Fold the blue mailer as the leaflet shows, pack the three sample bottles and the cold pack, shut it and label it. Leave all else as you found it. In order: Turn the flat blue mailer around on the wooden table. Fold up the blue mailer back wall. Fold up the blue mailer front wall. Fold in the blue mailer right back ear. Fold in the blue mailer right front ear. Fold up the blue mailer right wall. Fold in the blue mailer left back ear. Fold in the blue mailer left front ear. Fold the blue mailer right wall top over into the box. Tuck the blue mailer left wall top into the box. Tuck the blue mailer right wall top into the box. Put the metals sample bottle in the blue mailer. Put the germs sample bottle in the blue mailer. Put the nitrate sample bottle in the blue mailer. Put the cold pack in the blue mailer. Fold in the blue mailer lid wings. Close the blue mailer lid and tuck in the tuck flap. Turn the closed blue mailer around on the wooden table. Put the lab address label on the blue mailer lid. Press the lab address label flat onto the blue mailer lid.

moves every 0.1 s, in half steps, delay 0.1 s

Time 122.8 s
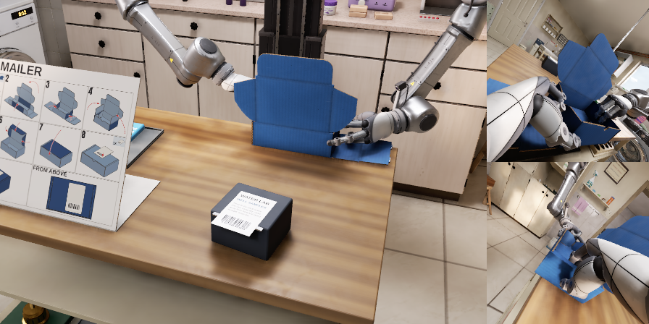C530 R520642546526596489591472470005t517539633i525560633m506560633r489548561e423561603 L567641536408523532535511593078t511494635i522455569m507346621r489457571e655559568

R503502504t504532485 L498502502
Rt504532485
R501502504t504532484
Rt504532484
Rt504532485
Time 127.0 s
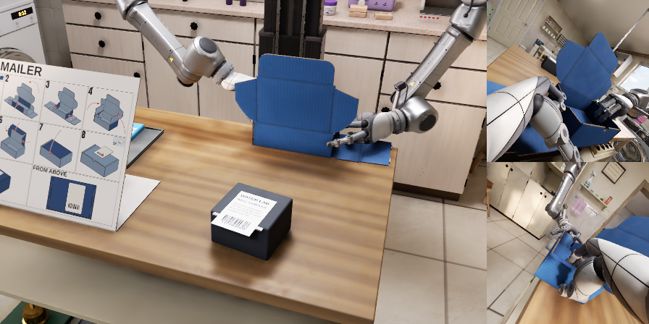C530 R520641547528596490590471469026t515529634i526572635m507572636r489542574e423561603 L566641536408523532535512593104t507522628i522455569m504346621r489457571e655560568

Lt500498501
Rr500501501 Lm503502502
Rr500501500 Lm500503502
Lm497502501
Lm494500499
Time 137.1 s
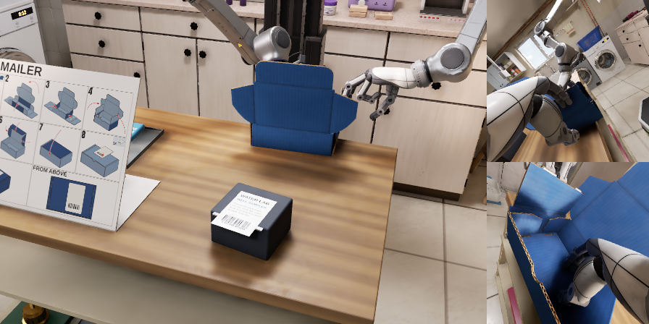C530 R535646539494600497529499404050t513518634i526584635m507584635r489544572e461542576 L579624532459590510588543478057t513485634i526414635m507410636r489457571e658526561

Rt500498500 L459498510501500506500m500499500e495514497
L461506510m500501500e488516490
L463516510e485520489
L463522510m500499500
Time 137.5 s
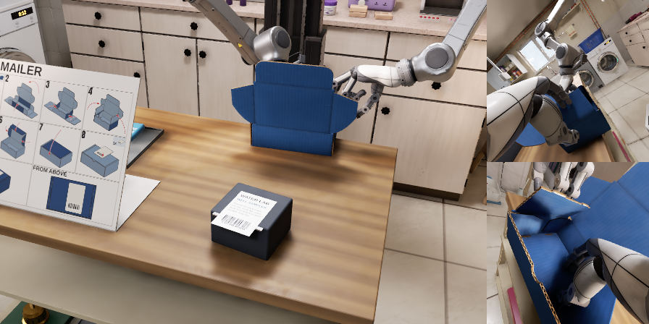C530 R535646539494600497529499404050t513518634i526584635m507584635r489544572e461542576 L570625534456589511587545478056t513485634i526414635m507413636r489457571e656529560

Ri502509501 L467528509m500499500
Rt500498500 L473534508m500498500
L479538506
L484540503500500500500
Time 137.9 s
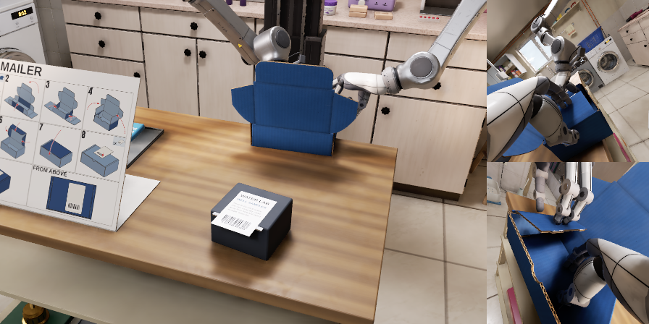C530 R535646539494600497529499404050t513518634i526584635m507584635r489544572e461542576 L564631536456589511586545478056t513485634i526414635m507413635r489457571e653536558

L490536502
L496520501
hold
hold
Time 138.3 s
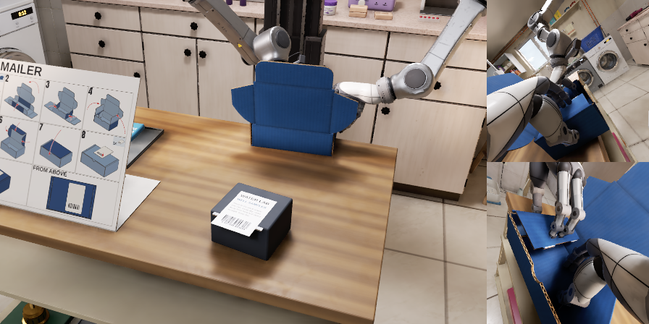C530 R535646539494600497529499404050t513518634i526584636m507584635r489544572e461542576 L563636536456589511586546478057t513485634i526414635m507411635r489457571e651539557

Ri502508501 L497508495494498489500t501497500i500503500
L494512489488498480500t501495500i500505500
Rt500499500 L496512493485498475500i500500501
L498512498483496475500t501496500
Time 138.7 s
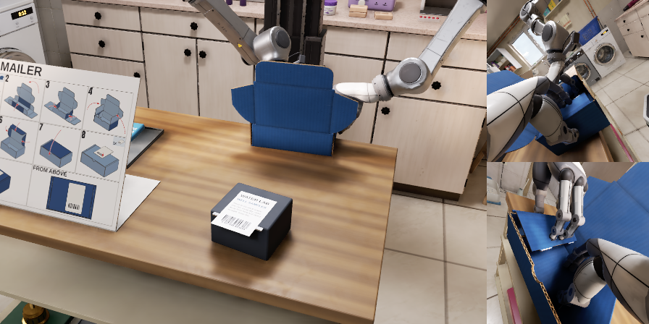C530 R535646539494600497529499404050t513518634i526584636m507584635r489544572e461542576 L563637534467594504591533476052t513481634i526415635m507411636r489457571e650536556

L500512502484496481500t501496500
L500510502485498487500
L502512502487498488500t500497500
L504512501487498488500t500497500
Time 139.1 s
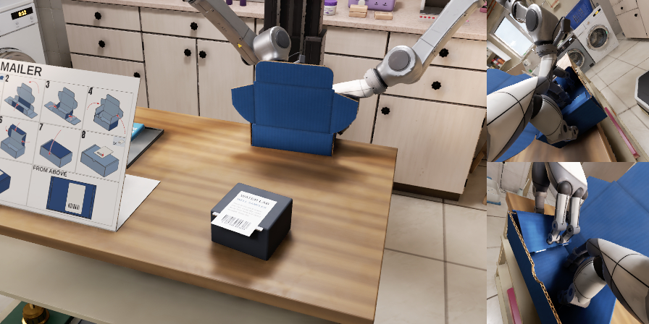C530 R535646539494600497529498404050t513518634i526584636m507584635r489544572e461542576 L563639534478597492595519476049t514477634i526413636m507411636r489457571e651534557

Ri501508501 L504510501490498492500
L504508499493500493500t500497500
L504508499
L504508499499500496500t500497500
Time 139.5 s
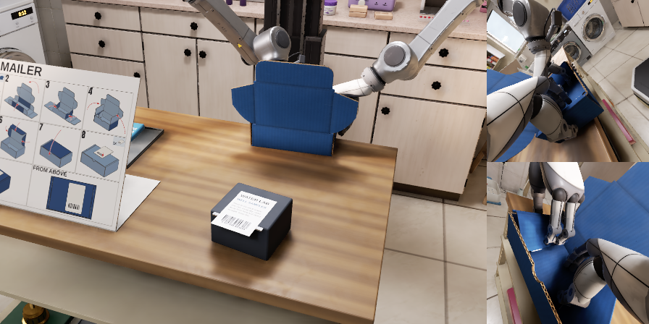C530 R535646539494600497529498404050t513518634i525584636m507584635r489544572e461542576 L565640534483598487596513475046t514474634i526413636m507411636r489457571e652534557

L504508499499500496500t500497500
L504508499499500496500i500500499
L505506497t500498500
L505506497500500500500t500498500
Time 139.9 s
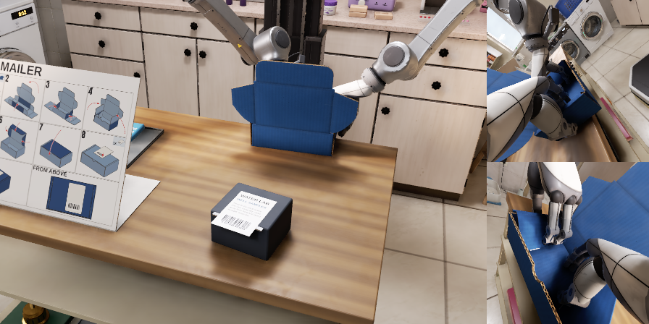C530 R535646539494600497529498404050t513518634i525584636m507584635r489544572e461542576 L566641534485598486596511475044t515471634i526412635m507411636r489457571e652534557

L506504499501500504500t500498500i500501500
L506504499t500498500i500501500
L504504499t500498500i500501500
L502504500t500498500i500501500
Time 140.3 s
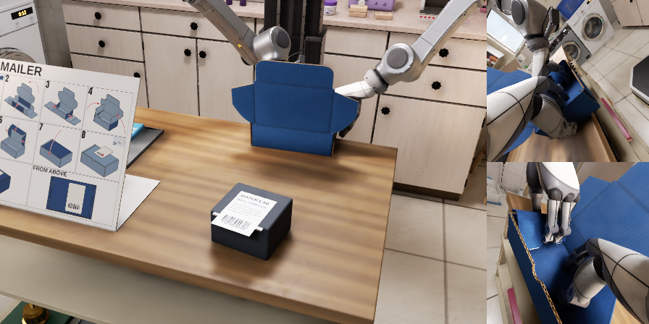C530 R535646539494600497529498404050t513518634i525584636m507584635r489544572e461542576 L567642533483598487596513475042t515468634i526410635m507411636r489457571e653534558

Ri502507501 Lt500498500
hold
Lt500499500i500501500
Ri502507500 Lt500499500
Lt500499500
Rt500499501 Lt500499500
Lt500499500
Lt500499500
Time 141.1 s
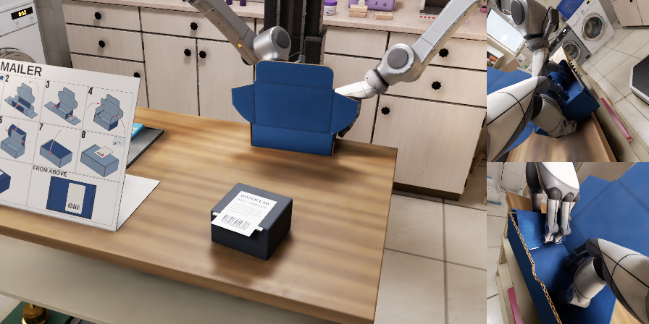C530 R535646539494600497529499404050t513518634i526584635m507584635r489544572e461542576 L567642533483598487596513475040t516466634i526409635m507411636r489457571e653534558

Lt500498500
hold
Ri501506501
Lt500499500
Lt500498500
hold
Rt500498500i502505502
Lt500498500
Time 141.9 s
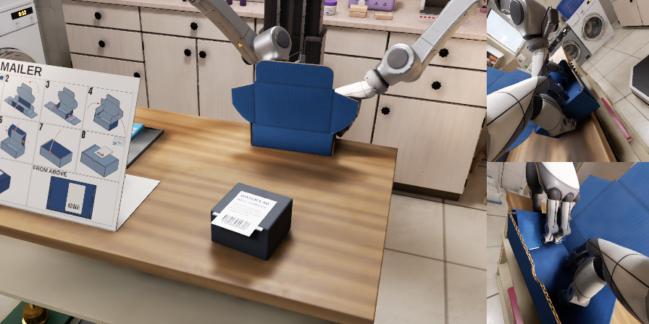C530 R535646539494600498529500404050t513518634i526584635m507584635r489544572e461542576 L567642533483598487596513475036t516462634i526409635m507411636r489457571e653534558

hold
L498502500
L496502501t500493497i499506500m500505499
Rt500499499i501506500 L494504501t502480491i499513499m500512497r500499497
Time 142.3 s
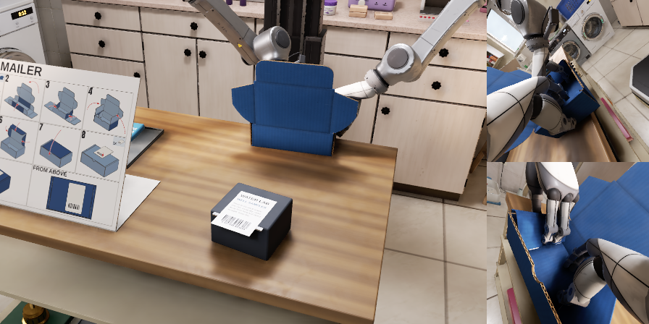C530 R535646539494600496528498404050t513517634i526583636m507584635r489544572e461542576 L566642533484598487596513475035t517462634i526410635m507411635r489457571e652534558

L494504501t504468484i498519498m499518495r500500497
Ri502507500 L495502503500500502500t504468484m499514497r500500497
Ri502507501 L493498504t503468485r500500497
Rt500501500 Lt503470485i500507498m500506499r500500497
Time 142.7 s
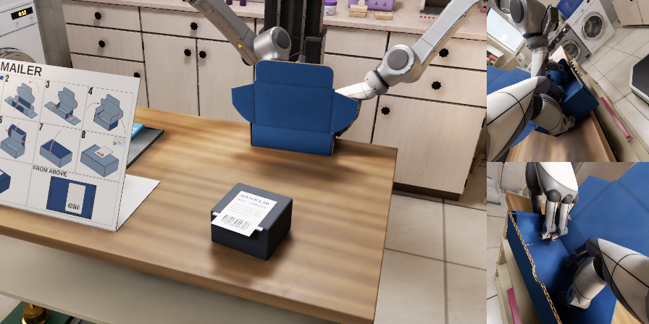C530 R535647539494600497529498404051t513516633i525582635m507584635r489544572e461542576 L567642533483598487596513476016t518456632i525423634m506424633r489457568e653535558

Rt500502501i502508501 Lt503470485i500508498m500507498r500499497
Lt502470485r500499497
Lt502470485r500499497
Ri502508501 Lt502470485r500499497
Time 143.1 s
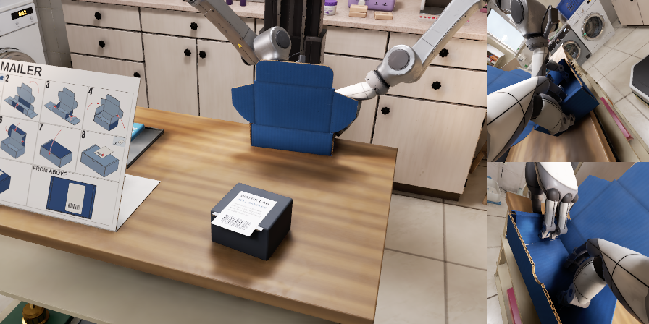C530 R535646539494600497529499404050t513517634i525583635m507584635r489544572e461542576 L567642533483598487596513476016t518455632i525423634m506424633r489456564e653535558

Rt500502500 Lt502470484
Lt502470484r500499498
Ri503508501 Lt502470484r500498499
Lt501470484r500499499
Lt501470485m500507499
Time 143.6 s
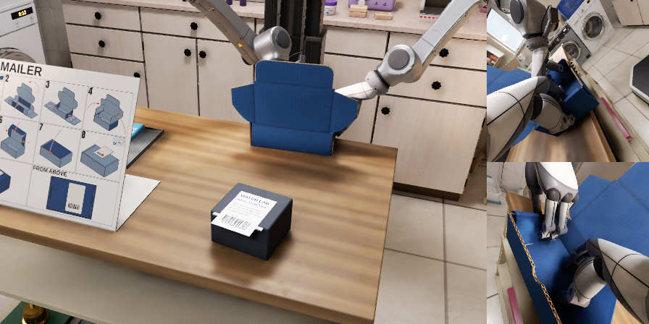C530 R535646539493600497528499404050t513517634i526583635m507584635r489544572e461542576 L567642533483598487596513476016t518455633i525423634m507424634r489453560e653535558

Lt501470485
Lt501470484
Rt500502500i503509502 Lt501470484
L493500504502500508500t501470484
L496498501503500516500t500470484
L498498500504500518500t500470485
L500498500504500518500t500471484m500508497
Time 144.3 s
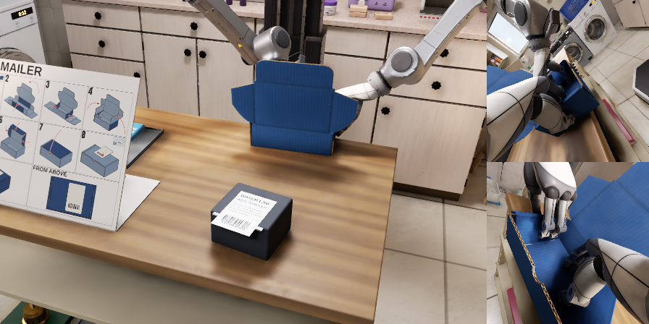C530 R535646539494600496528498404049t513518634i526583636m507584635r489544572e461542576 L567642533477597488595520476015t518454632i525423634m507423634r489453560e655538561

L502496500506500517500t500472485
Ri503510500 L500494500503500516500t500470485i499511498m499511497
L498494500t499471486
Lt499471486i499511498
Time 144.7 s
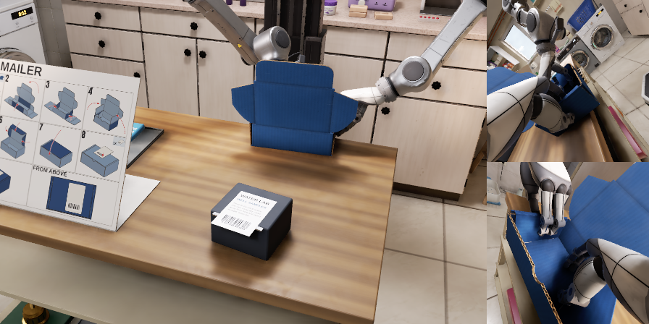C530 R535646539494600497528498404049t513519634i526583636m507584635r489544572e461542576 L568642533467594491593530477012t518452632i525424634m507424635r489453560e657542563

Lt499470485i499511498m500512496
Lt499470484i499511497m500512496
Lt499469484
Ri502510501 Lt498470484i499509498
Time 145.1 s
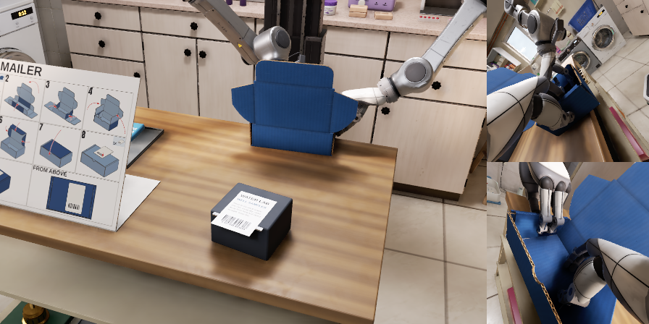C530 R535646539494600497528499404049t513518634i526583635m507584635r489544572e461542576 L569642533467594490593530477005t519449632i525429634m507428634r489453560e658542563

Lt498470484
Rt500500499 Lt498470483m499510496
Lt498470483
Lt498470483
L492494502500500500500t497470483
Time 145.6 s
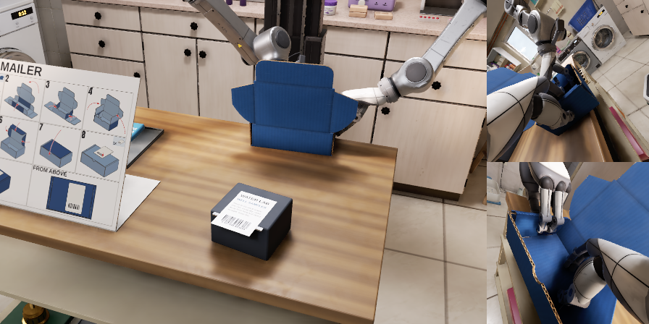C530 R535646539494600496529498404048t513519633i525583635m507584635r489544572e461542576 L569642533467594490593530477005t519449633i525429634m507428634r489453560e658541563

Rt500499501 L492494502500500490500t497470483
L492496502498500482500t497470483
Ri503511501 L492498502498500480500t497470483
L494498501497500478500t497469484i499510497m500511497
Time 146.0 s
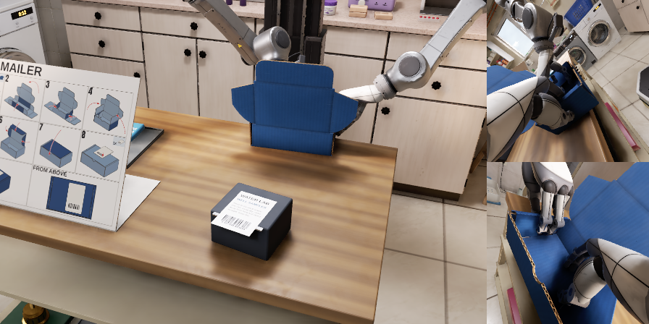C530 R535646539494600497528499404048t513519634i525583635m507584635r489544572e461542576 L569642533478597489595519477004t519449633i525429634m507428634r489453560e655537560

Rt500498501 L494500499499500478500t496469484
L496500499500500480500t496470484
Rt499497501 Lt496470483m499511496
L498502500499500496500t495470483
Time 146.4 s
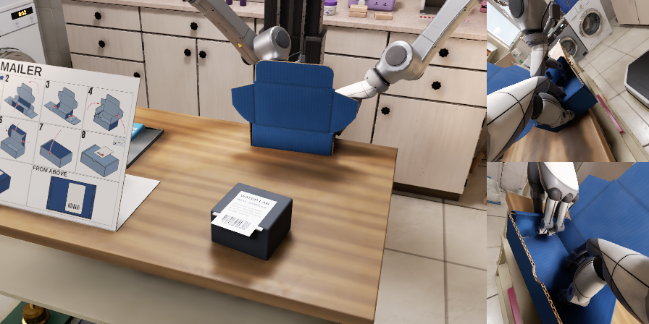C530 R535646539494600497528499404048t514520634i526584635m507584635r489544572e461542576 L569642533491599488597506477004t519448633i526428634m507428634r489453560e650530555

Rt499496500 Lt495470483
Rt499495500 Lt495470483
Lt495470483
Lt495470483
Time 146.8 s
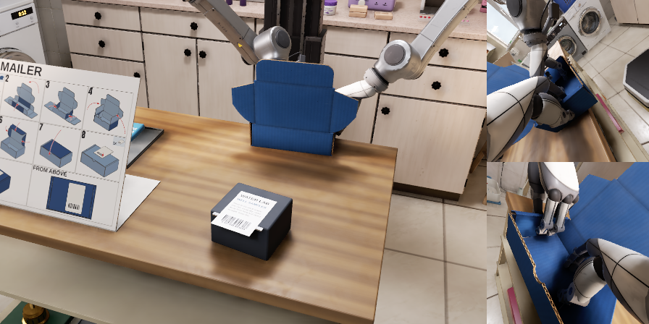C530 R535646539494600497528499404048t513520634i526583635m507584635r489544572e461542576 L569642533491599488597505476004t519448633i526428634m507428634r489453560e649530555

Rt499495500 L500504498502500500500t494470483
Rt499494500 L500504498510500498500t494470483
L499506496516500497500t494471483
L499506496518500496500t494471483
Rt499494500 L501508496516500497500t494470483m500510497
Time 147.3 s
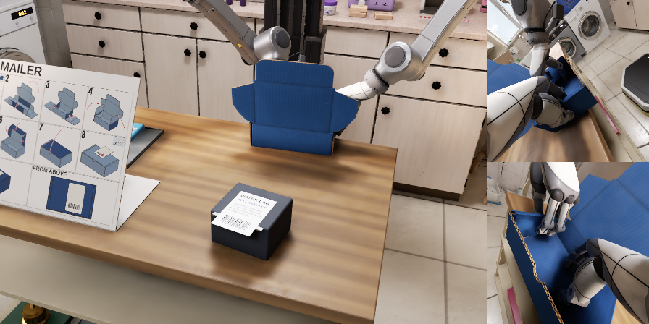C530 R535646539494600497528499404048t513519634i526583635m507584635r489544572e461542576 L569642533492600495597507476004t519448633i526428634m507428634r489454560e645528551

Rt499493500i503511500 L499512496512500498500t493469483i499511497
L500518498t493469483
L502524500t493469483m499510497
L502526500t504468482i497513496m499513495
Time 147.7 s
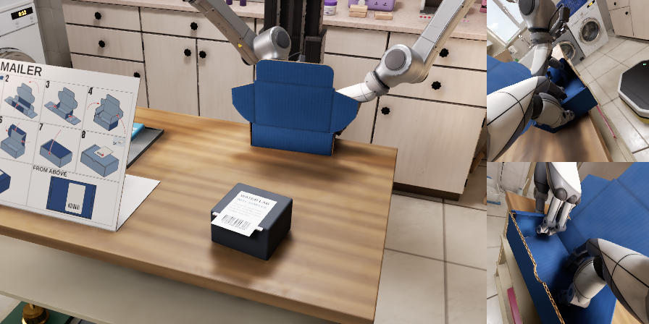C530 R535647539494600497528499404049t513519634i526584635m507584635r489544572e461542576 L569642532492600499597507476004t519449633i526429634m507429634r489454560e643527550

Rt499493501 L502530500t504468483
Rt499493501i502509501 L502534500t504468483
Lt504468482
Rt499492501i501507501 Lt504468482
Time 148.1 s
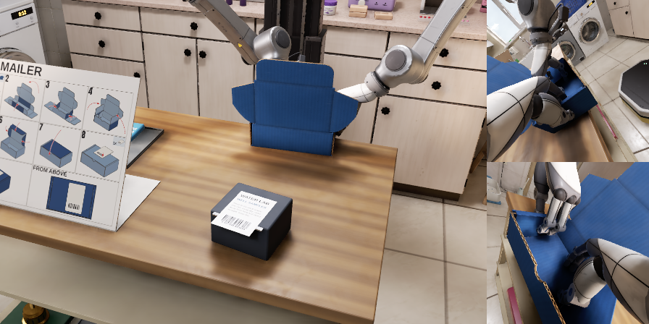C530 R535646539493600497529499404050t513519634i526586635m507584635r489544572e461542576 L569642532491600499597508475004t519448633i525429634m507429634r489454560e643528551

Lt504468482
Ri501506501 Lt504468482
Rt499492500 Lt504468482
Rt499492500i501506501 Lt504468482
R504512501t500499500i500501501m500498500 Lt504468482
R514480499t500502500i500499500 Lt504468482
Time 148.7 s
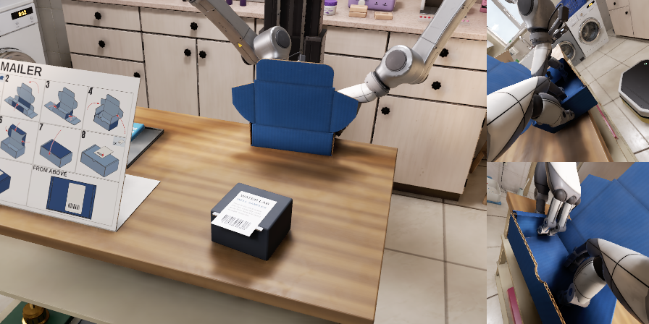C530 R535646539494600497529499404053t513516634i525586636m507583635r489544572e461542576 L569642532491600499597508475004t519448633i525429634m507429634r489454560e643528551

R522448496502496502500t501512499i500494499m500495499r500500498e512450487 Lt504468482
R510430498500492500500t502520496i499489498m500492497r500500497e498432488 Lt504468482
R495436503497482496500t500499500i500498500m500501500r500499500e471442498 Lt504468482
R485454505494464493500r500500501e445462509 Lt504468482
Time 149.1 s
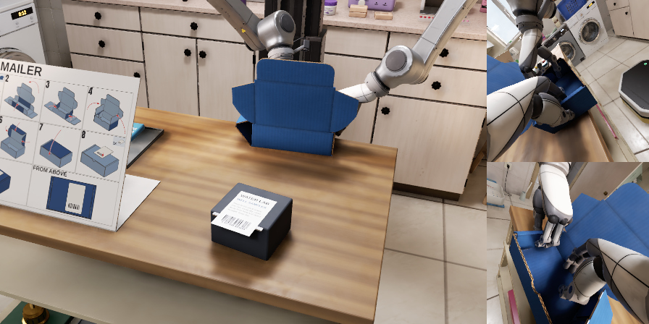C530 R537633540494600496535498406032t515530632i525578635m507577634r489543570e460531574 L569642532491600499597508475004t519448633i525428635m507429634r489454560e643528551

R479470506492450491500 Lt504468482
R475478509492444489500 Lt504468482
R471480510492442489500 Lt504468482
R467484509492442489500 Lt504468482
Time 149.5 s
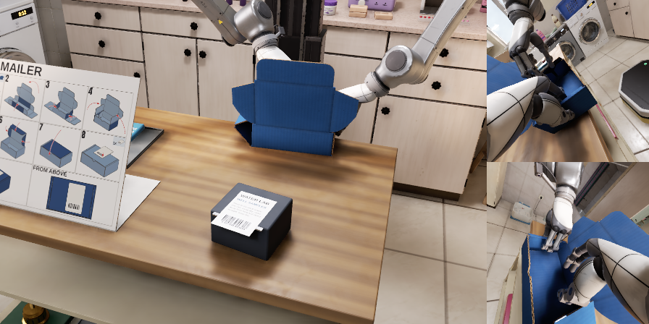C530 R532626541504599488569489428046t514520634i526581635m507582635r489544571e443528580 L569642532491600499597508475004t519448633i525428635m507429634r489454560e643528551

R461490510492444489500 Lt504468482
R456498513492444489500 Lt504468482
R451508512494446489500 Lt504468482
R457528509494456491500 Lt504468482
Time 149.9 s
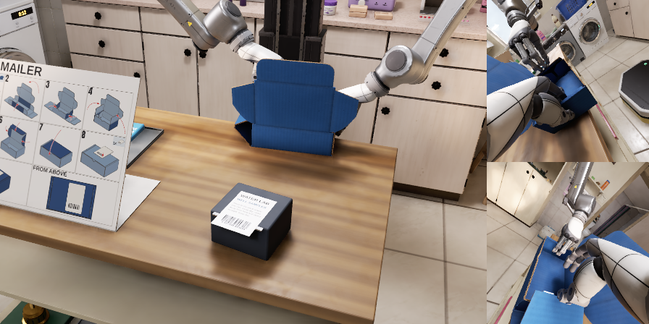C530 R524624544516598485591480463046t514520634i526581635m507582635r489544571e426536590 L568642532491600499597508475004t519448633i525428635m507429634r489454560e643528551

R467552507496470493500 Lt504468482
R482574504499484496500 Lt504468482
R498578500 Lt504468482
R512576500501500504500 Lt504468482
